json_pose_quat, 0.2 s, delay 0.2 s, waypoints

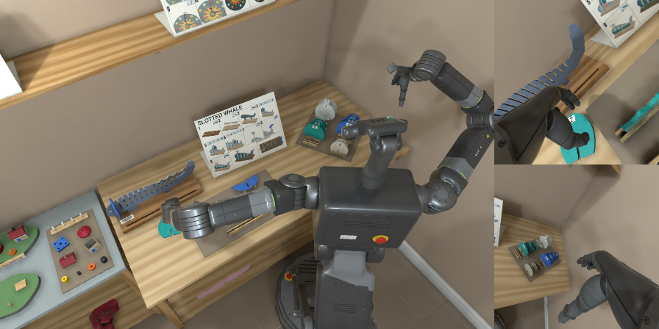R 406 -156 517, 0 0 -100, 100 0 0, 96, tips 15 -12 123, 21 106 124, 4 106 125, -13 107 122, -28 104 102. L 109 700 64, 1 1 -100, -91 -42 -2, 56, tips 15 -11 125, 24 -82 125, 6 -82 125, -10 -40 66, -21 -39 60. Base. Camera -607 285 1360, 61 8 -79, 8 -100 -4
{"right": {"position": [0.406, -0.156, 0.517], "rotation": [0.001, 0.708, 0.706, 0.000], "gripper": 0.096, "thumb": [0.015, -0.012, 0.123], "index": [0.021, 0.106, 0.124], "middle": [0.004, 0.106, 0.125], "ring": [-0.013, 0.107, 0.122], "little": [-0.028, 0.104, 0.102]}, "left": {"position": [0.109, 0.700, 0.064], "rotation": [0.008, -0.842, 0.540, -0.003], "gripper": 0.056, "thumb": [0.015, -0.011, 0.125], "index": [0.024, -0.082, 0.125], "middle": [0.006, -0.082, 0.125], "ring": [-0.010, -0.040, 0.066], "little": [-0.021, -0.039, 0.060]}, "base": [0.000, 0.000, 0.000]}

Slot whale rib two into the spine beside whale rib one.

{"right": {"rotation": [-0.001, 0.708, 0.706, 0.000]}, "left": {"gripper": 0.096, "thumb": [0.015, 0.035, 0.108], "index": [0.021, -0.130, 0.107], "middle": [0.004, -0.126, 0.111], "ring": [-0.013, -0.120, 0.110], "little": [-0.029, -0.099, 0.103]}}
